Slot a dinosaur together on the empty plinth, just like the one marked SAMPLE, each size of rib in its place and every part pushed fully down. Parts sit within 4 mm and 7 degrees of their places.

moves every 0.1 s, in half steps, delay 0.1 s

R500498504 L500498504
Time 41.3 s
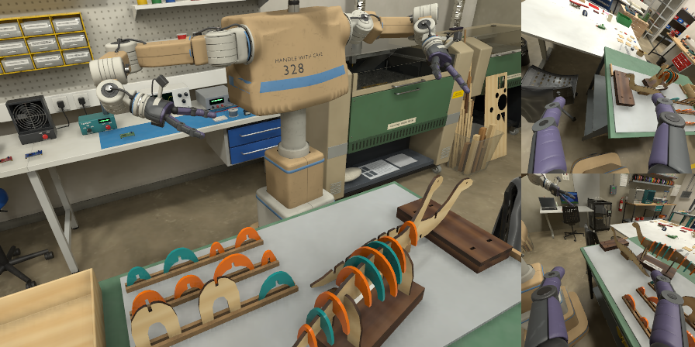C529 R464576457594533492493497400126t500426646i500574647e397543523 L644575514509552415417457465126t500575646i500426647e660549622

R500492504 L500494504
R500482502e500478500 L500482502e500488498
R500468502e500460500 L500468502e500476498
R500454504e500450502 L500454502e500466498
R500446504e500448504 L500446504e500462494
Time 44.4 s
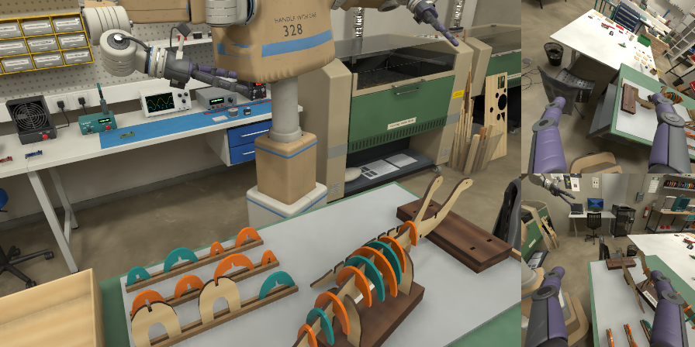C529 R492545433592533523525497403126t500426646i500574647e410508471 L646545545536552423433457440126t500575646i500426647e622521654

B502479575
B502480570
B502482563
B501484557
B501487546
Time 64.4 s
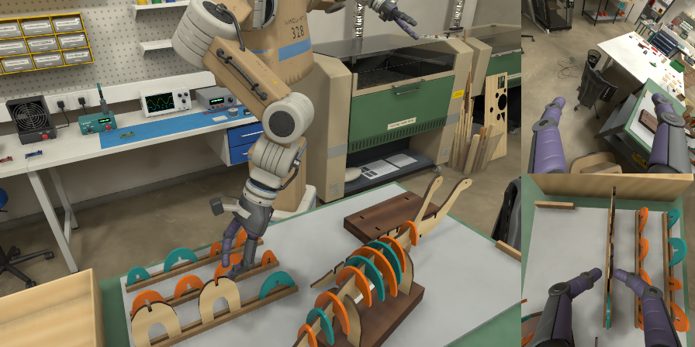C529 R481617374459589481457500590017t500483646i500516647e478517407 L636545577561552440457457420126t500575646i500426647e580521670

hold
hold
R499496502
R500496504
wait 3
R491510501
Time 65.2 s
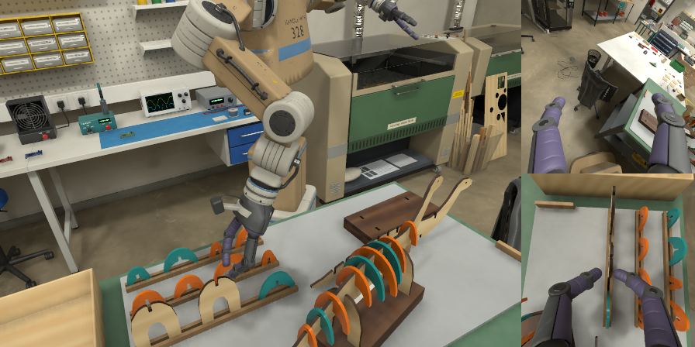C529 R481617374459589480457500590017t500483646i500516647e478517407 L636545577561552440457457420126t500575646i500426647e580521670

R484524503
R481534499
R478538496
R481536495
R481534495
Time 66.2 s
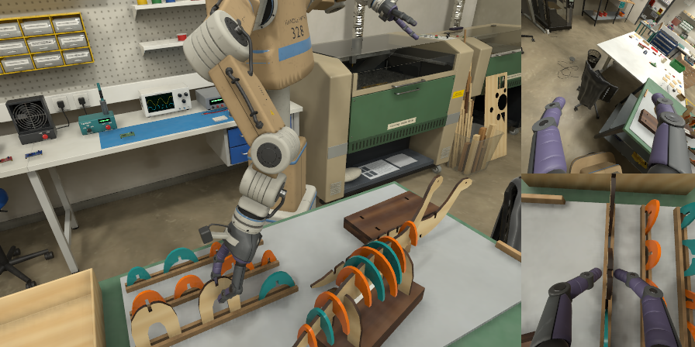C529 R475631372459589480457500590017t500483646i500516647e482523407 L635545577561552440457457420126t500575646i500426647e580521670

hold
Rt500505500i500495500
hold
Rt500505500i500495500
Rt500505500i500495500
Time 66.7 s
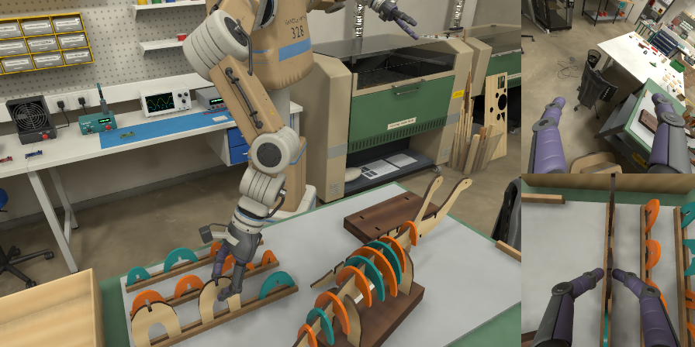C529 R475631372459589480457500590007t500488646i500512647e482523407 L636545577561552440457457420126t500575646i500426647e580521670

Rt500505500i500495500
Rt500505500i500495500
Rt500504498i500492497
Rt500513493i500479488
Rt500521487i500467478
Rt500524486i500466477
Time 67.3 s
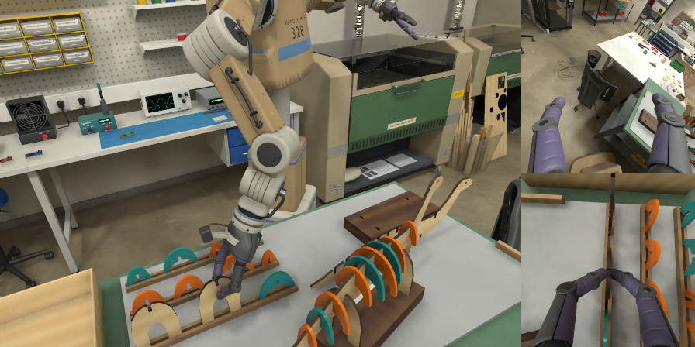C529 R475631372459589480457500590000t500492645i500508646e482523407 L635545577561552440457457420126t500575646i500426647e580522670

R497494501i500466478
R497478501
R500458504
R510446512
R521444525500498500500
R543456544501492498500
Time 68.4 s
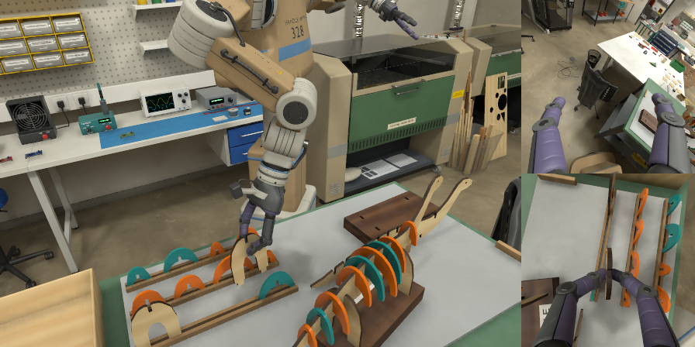C529 R494616390468592477441500581000t500492645i500508646e478517407 L636545577561552440457457420126t500575646i500426647e580522670

R575492569509466493500
R575490569509466493500
R577490567509464493500
R575490567508464496500e570500496
R580490566507464498500e588490499
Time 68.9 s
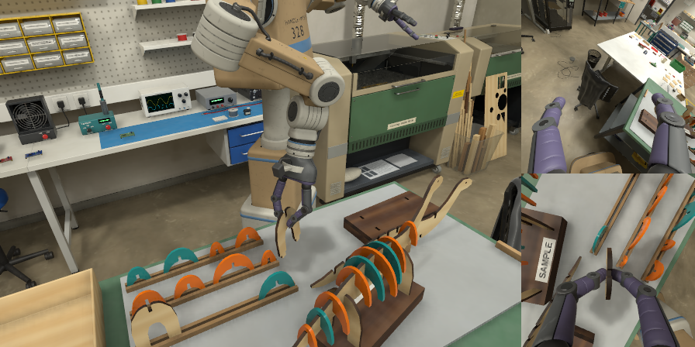C529 R517614410483595475416499554000t500492645i500508646e492518406 L636545577561552440457457420126t500575646i500426647e580521670

R580490564507464498500e601484510
R583490563504464500500e609480517
R582490561502464501500e612478527
R584490561500464500500e610482537
R583490557497464501500e608482549
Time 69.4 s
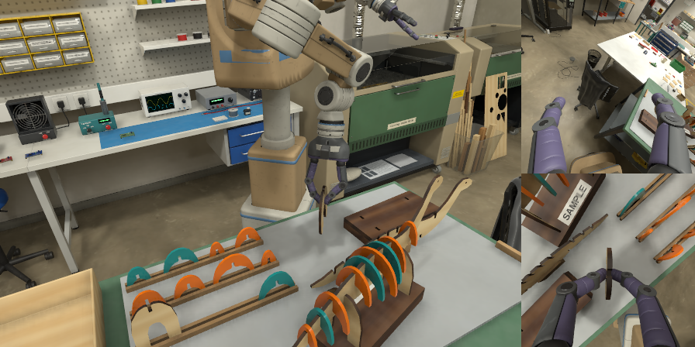C529 R540612426491596473403498523000t500492645i500508646e520514412 L636545578561552440458457420126t500575646i500426647e580521670

R584490555497464501500e597486556
R587488552496464500500e588490556
R587490548494464500500e584490566
R588492544492466499500e579482574
R589492542490466498500
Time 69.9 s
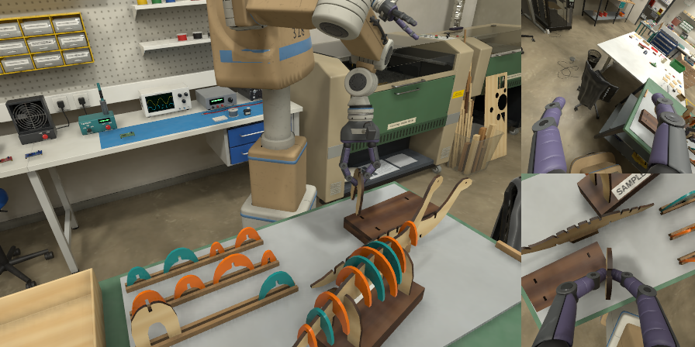C529 R564610439500594467401497491000t500492645i500508646e544510429 L636545578561552440458457420126t500575646i500426647e580521670

R588490539490464498500
R587490537489464496500
R587492535489466496500
R589492536491472496500
R592494539491476495500
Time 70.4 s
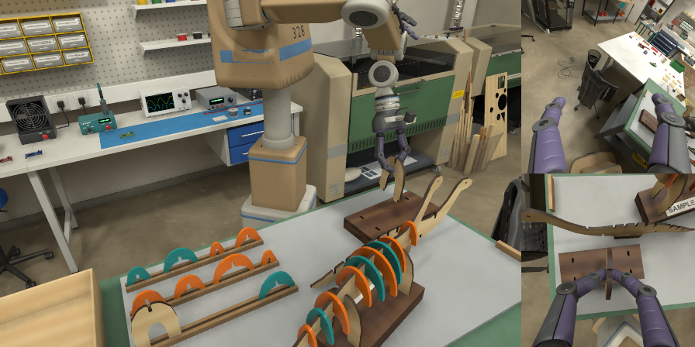C529 R587609449511591460407495463000t500492645i500508646e557510447 L636545578561552440458457420126t500575646i500426647e580521670

R581506535493484495500
R565520526497490497500
R536534513
R512542502
R499536497
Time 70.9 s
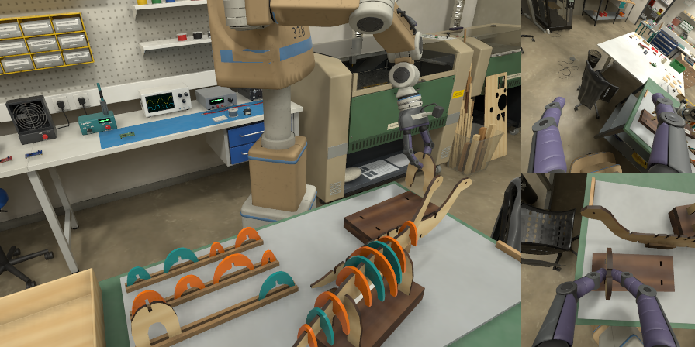C529 R605614456517589458411495454000t500492645i500508646e561517460 L636545578561552440458457420126t500575646i500426647e580521670

R495524496
R496512499
hold
hold
hold
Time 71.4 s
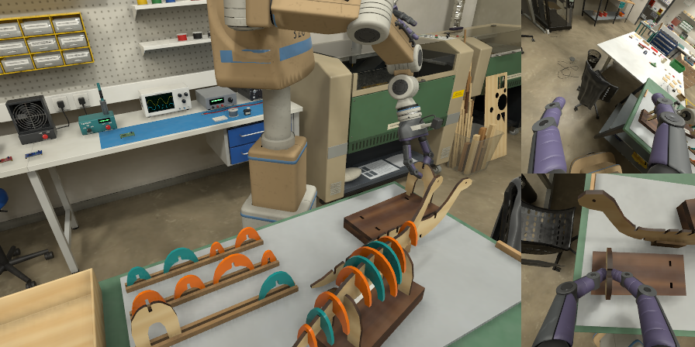C529 R605619456518589458411496454000t500492645i500508646e561520461 L636545578560552440457457420126t500575646i500426647e580521670

hold
hold
R494498498
R493498495
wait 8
R494498500
R491498501501500498500
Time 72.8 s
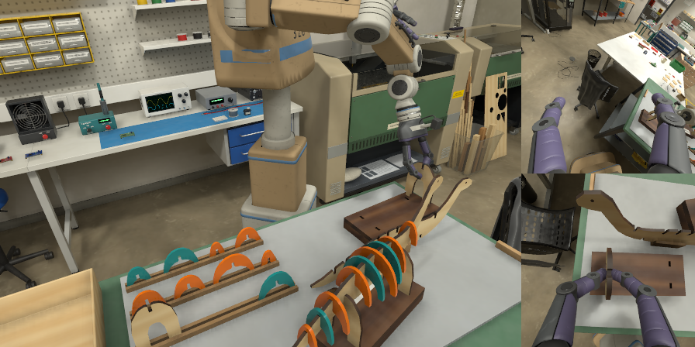C529 R604619455518589458411496454000t500492645i500508646e561520460 L636545578560552440457457420126t500575646i500426647e580521670

R491498501501500496500
R493498502501500496500
hold
R496498500
R496498499
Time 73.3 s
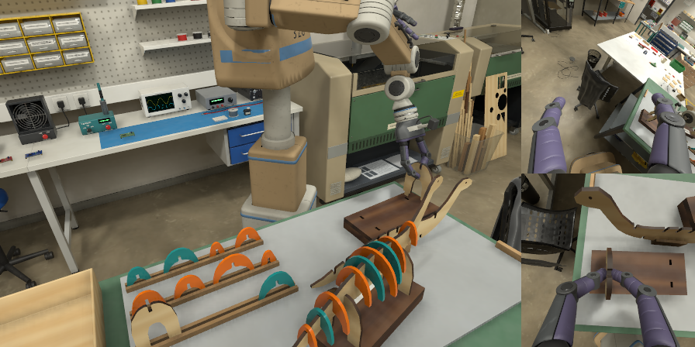C529 R603620456519589459411498454000t500492645i500508646e561520459 L636545578560552440457457420126t500575646i500426647e580521670

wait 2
R496500499
R496504499e499514502
R496508499e496520499
R496510499e497520501
R496508499e497518501
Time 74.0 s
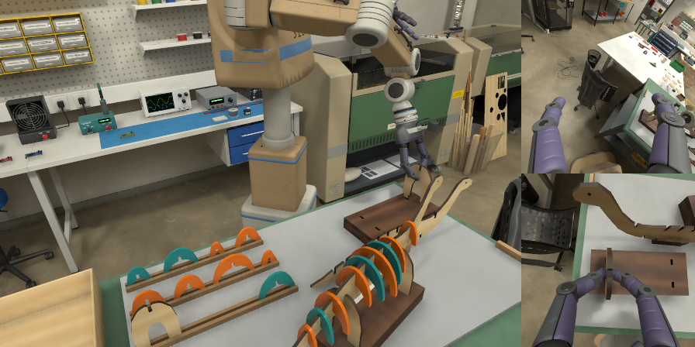C529 R603622456519589459411498454000t500492645i500508646e560523458 L636545578561552440457457420126t500575646i500426647e580521670

R496508500e497514501
R496508499e499510504
R496510499
R496496499
hold
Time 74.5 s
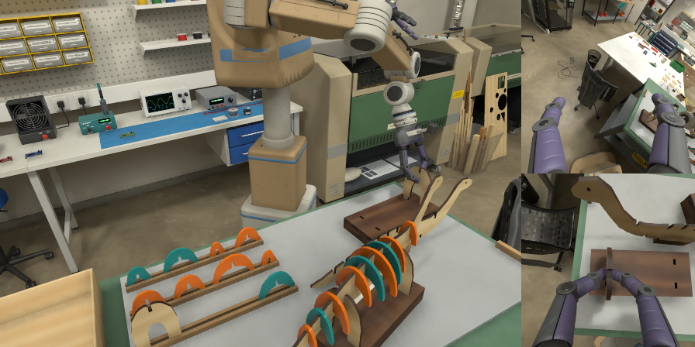C529 R603622456519589459411498454000t500492645i500508646e560524458 L636545578561552440457457420126t500575646i500426647e580521670

hold
hold
hold
hold
R496494499
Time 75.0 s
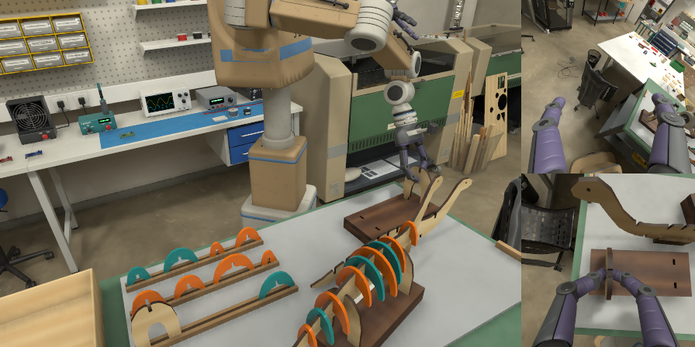C529 R603622456519589459411498454000t500492645i500508646e560524458 L636545578560552440457457420126t500575646i500426647e580521671

R498492499498500499500
R498492499
R497498501
R497502501
R496506500
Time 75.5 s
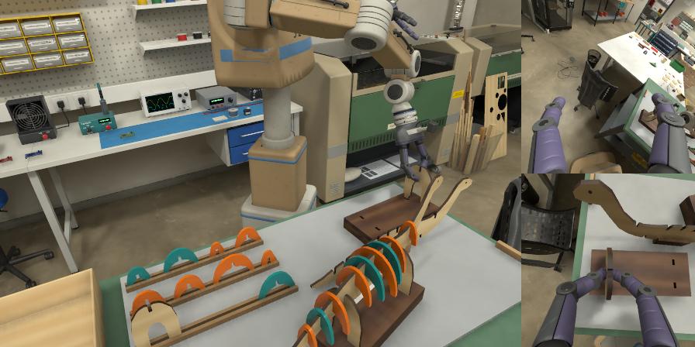C529 R603622456520589458411497454000t500492645i500508646e560524459 L636545578560552440457457420126t500575646i500426647e580521671

R496508499
R496508499
R496508499
R498506499
R498504499
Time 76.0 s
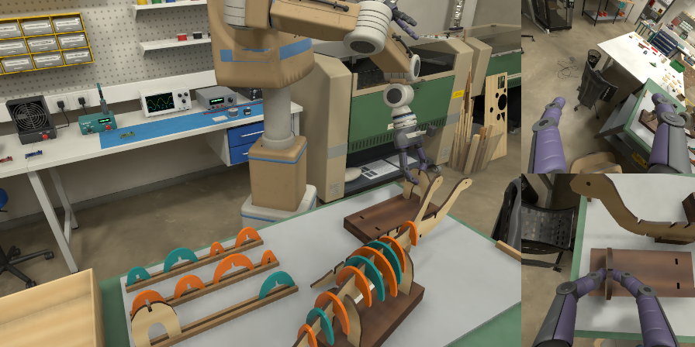C529 R604625456520589458411498454000t500492645i500508646e560526460 L636545578560552440457457420126t500575646i500426647e580521671

hold
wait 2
R496498499t500512494i500481491
Rt500499500i500499500
Rt500498500i500502500
Rt500497500i500504500
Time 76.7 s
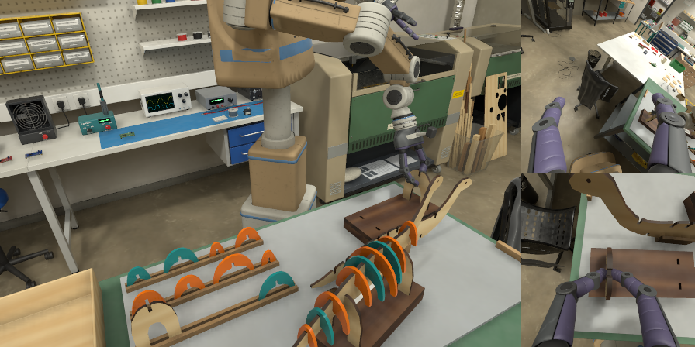C529 R604625456520589458411497454002t500490646i500509647e560527460 L636545578560552440457457420126t500575646i500426647e580521671

Rt500494500i500507500
Rt500493500i500507500
Rt500496500i500504500
hold
R493488502
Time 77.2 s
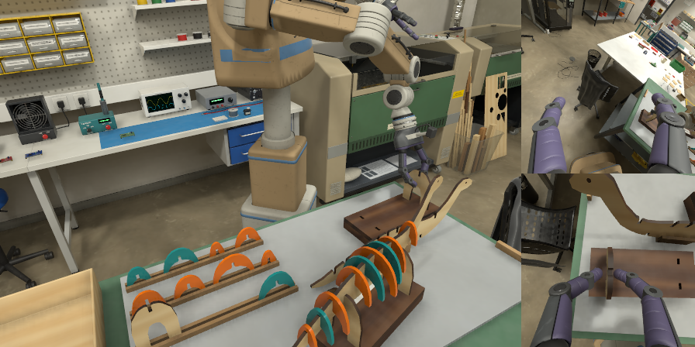C529 R604625456520589458411498454017t500483646i500516647e560527460 L636545578560552440457457420126t500575646i500426647e580521671

R488472510
R483452517
R479438522
R470440506499502502500
R457456477499506502500e494458470
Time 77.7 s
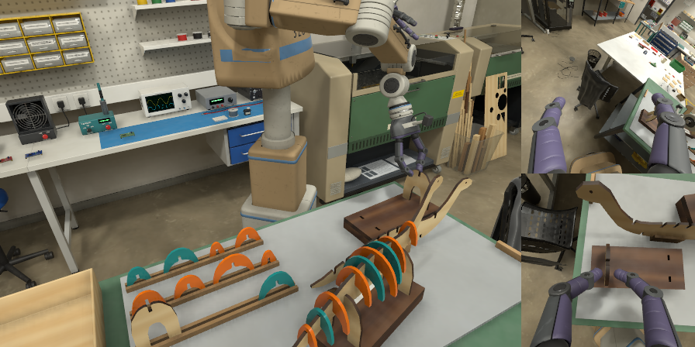C529 R600615460520589458412498453017t500483646i500516647e560518457 L636545578560552440457457420126t500575646i500426647e580521671

R443472447500510500500e485462449
R435488424500514500500e475474435
R431494412501518503500
R431496412499524502500
R429498416500530500500
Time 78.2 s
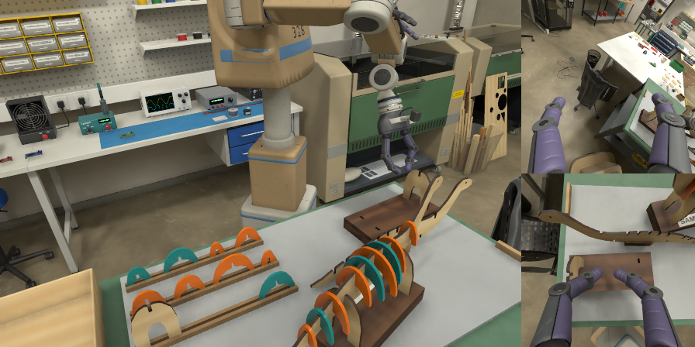C529 R583610441514589456406498467017t500483646i500516647e553512440 L636545578560552440457457420126t500575646i500426647e580521671

R427496415500534500500
R425496414500534500500
R425496416500534500500
R424496418500534500500
R420498418500534500500
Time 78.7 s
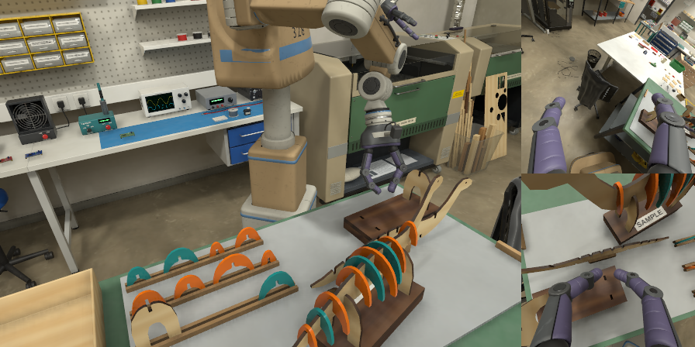C529 R565610421501589454400498494017t500483646i500516647e538511423 L636545578560552440457457420126t500575646i500426647e580521671

R421498421500534500500e438492455
R419496425500532500500e435496456
R417496426498532499500e427502460
R415496430498534499500
R414494433500534500500
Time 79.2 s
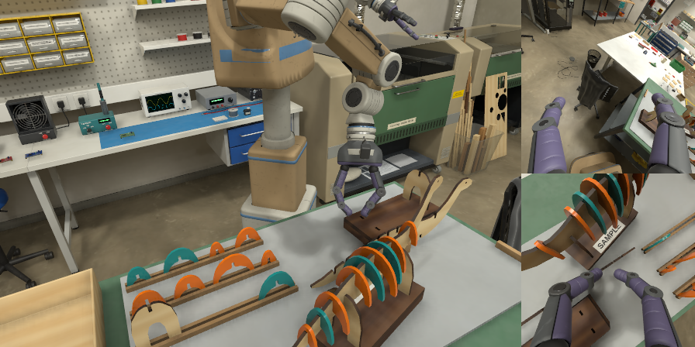C529 R541610398486589456404499528017t500483646i500516647e518510411 L636545578560552440457457420126t500575646i500426647e580521671

R409496434500534500500
R408496438500532500500
R403496440498534499500
R400496447498534499500
R402496455500532500500
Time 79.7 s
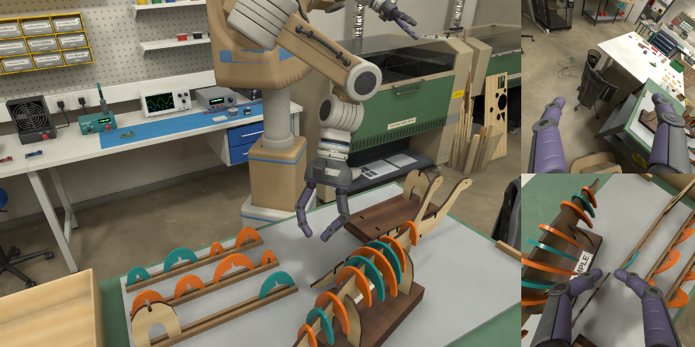C529 R519609383475589462416499554017t500483646i500516647e495511406 L636545577560552440457457420126t500575646i500426647e580521671

R400496460500532500500
R394496464498534499500
R392494468498534499500
R394494471498532499500
R393496473500532500500
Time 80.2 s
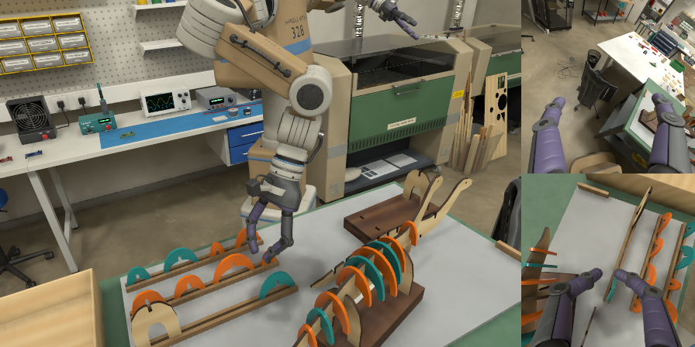C529 R491609373465589471436500577017t500483646i500516647e474514408 L635545577560552440457457420126t500575646i500426647e580521670

R394496471499528502500e450506513
R394496471497524501500e455502513
R393498473497520501500e459498512
R400510475498514499500
R423526477498506499500
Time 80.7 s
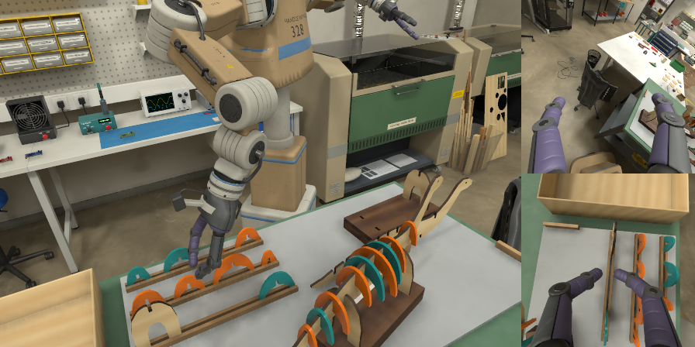C529 R462609365459589481456500590017t500483645i500516647e463515411 L635545577561552440457457420126t500575646i500426647e580521670

R445532481
R470528489
R488518498
hold
hold
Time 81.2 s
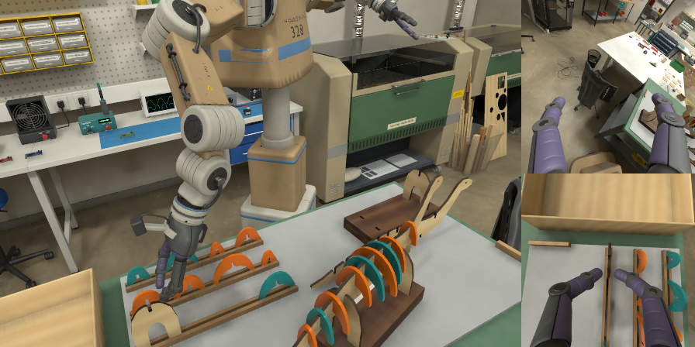C529 R452617361459589481457500590017t500483645i500516647e465516410 L636545577560552440457457420126t500575646i500426647e580521670

R499496504500500500500
hold
hold
hold
hold
R502498507
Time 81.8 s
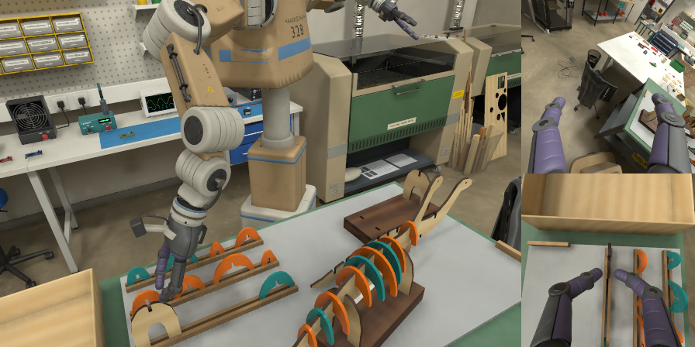C529 R452617361459589481457500590017t500483645i500516647e465516410 L636545577561552440457457420126t500575646i500426647e580521670

hold
R500496506
hold
hold
R497498501
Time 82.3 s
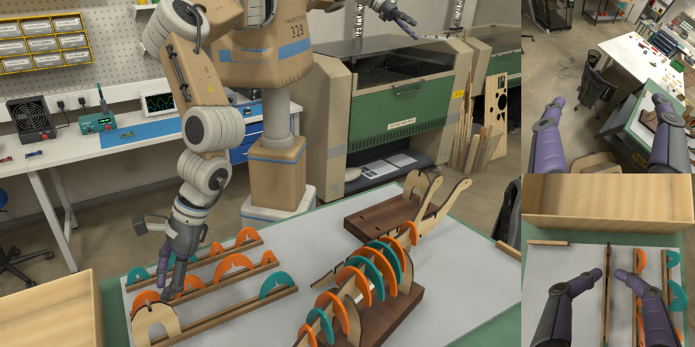C529 R452617362459589481457500590017t500483645i500516647e465516411 L635545577561552440457457420126t500575646i500426647e580521670

R493510497
R487524495
R483534494
R481536495
R479538494e534530496
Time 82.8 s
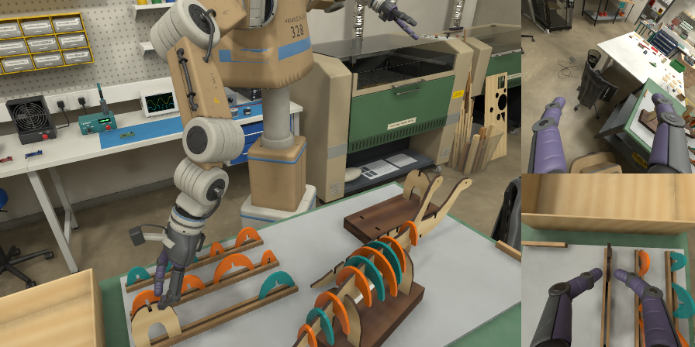C529 R449623360459589481457500590017t500483645i500516647e473519408 L636545577560552440457457420126t500575646i500426647e580521670

R479536494e526536499
R484528498
R492514499
R496504500
R497498503
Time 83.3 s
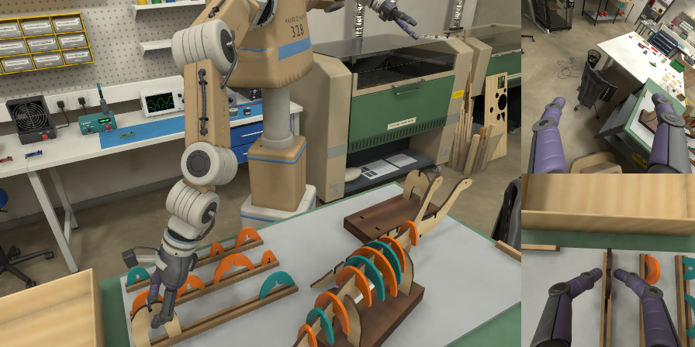C529 R446631359459589481457500590017t500483645i500516647e477525408 L635545577561552440457457420126t500575646i500426647e580521670

hold
hold
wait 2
R497496501
hold
hold
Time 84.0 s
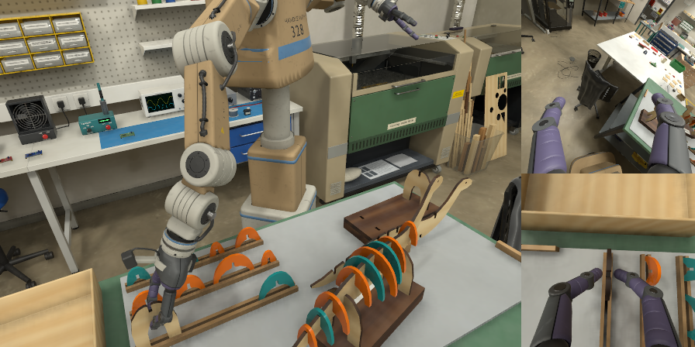C529 R445631358459589481457500590017t500483645i500516647e477525408 L635545577561552440457457420126t500575646i500426647e580521670

hold
R499496502t500504501i500495500
hold
Rt500504500i500495500
Rt500506500i500495500
Ri500495500
Rt500505500i500495500
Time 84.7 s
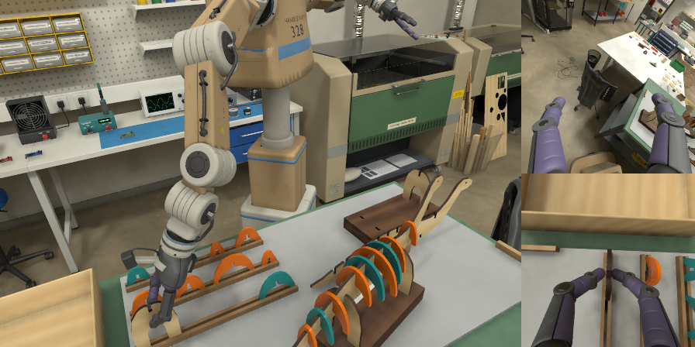C529 R445631358459589481457500590004t500490647i500510647e477525408 L635545577561552440457457420126t500575646i500426647e580521670

Rt500505497i500492496
Rt500514492i500478488
Rt500522487i500467479
Rt500524486i500466477
R499486502
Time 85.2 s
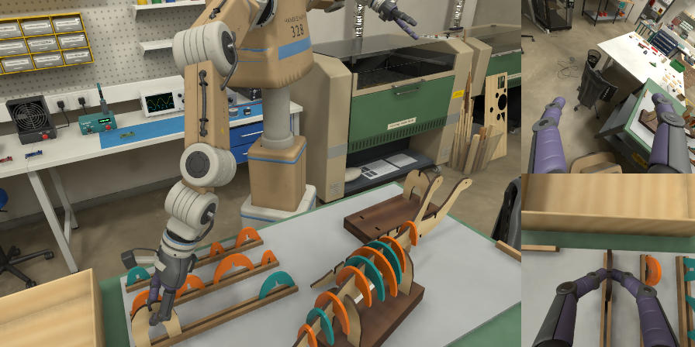C529 R445630358459589481457500590000t500492645i500508646e477525408 L635545577561552440457457420126t500575646i500426647e580521670

R499466502
R506448507
R521434508500498500500
R546436513500494500500
R577444518500486500500
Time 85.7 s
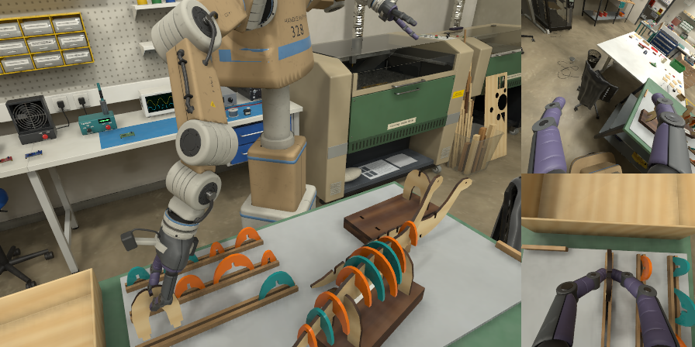C529 R451618359460589479455501589000t500492645i500508646e467516410 L635545577561552440457457420126t500575646i500426647e580521671

R595458521502478501500
R604470520501472503500
R603482522501466503500
R603488522499464502500
R604492524500462500500
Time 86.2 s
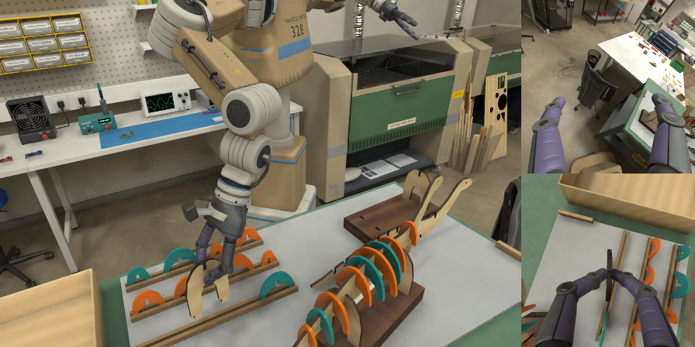C529 R478611364466589469433500574000t500492645i500508646e469514409 L636545577561552440457457420126t500575646i500426647e580521670

R599494527502462501500
R598494530502462501500
R598494535500464500500
R596494540500464500500
R592494545500462500500
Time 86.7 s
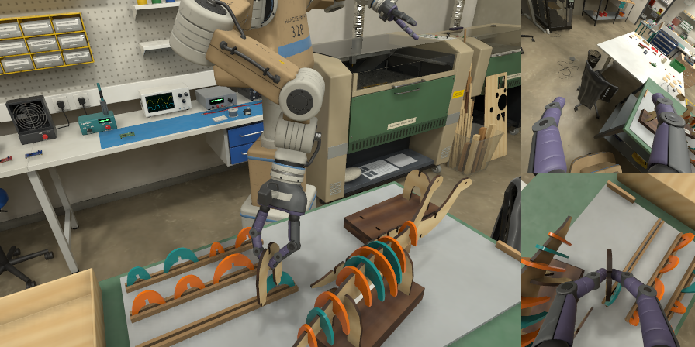C529 R505610372478589460411499546000t500492645i500508646e479516407 L636545577561552440457457420126t500575646i500426647e580521670

R590494551501462503500
R588494556502462501500
R583492563500462500500
R579494568500462500500
R577494574502462501500
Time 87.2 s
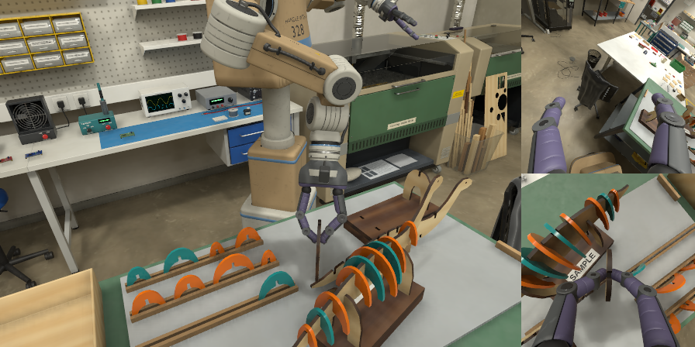C529 R529609387492589454401498513000t500492645i500508646e492518406 L636545577561552440457457420126t500575646i500426647e580521671

R573494579502462501500e574494507
R565494582499462502500e586480509
R562494585499462502500e591480515
R559494588502462501500e589480525
R557496588502464501500e588486529
